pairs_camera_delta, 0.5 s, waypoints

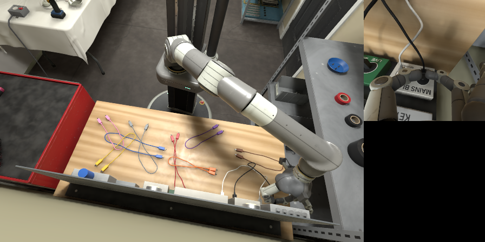R 361 315 703, -20 76 61, 98 16 11, 6, tips 0 -18 157, 30 126 155, 0 12 161, -30 126 155. Base. Camera 1666, 3 -46 -89

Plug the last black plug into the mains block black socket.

position x=-2 y=+13 z=-5 rotation rx=-0.4 ry=-0.1 rz=-0.1 grip=-6 thumb thumb_x=+0 thumb_y=+21 thumb_z=-13 index index_x=+0 index_y=+3 index_z=-4 middle middle_x=+0 middle_y=-33 middle_z=-27 ring ring_x=+0 ring_y=+0 ring_z=+0 | base forward=+0 left=+0 turn_left=+0.0
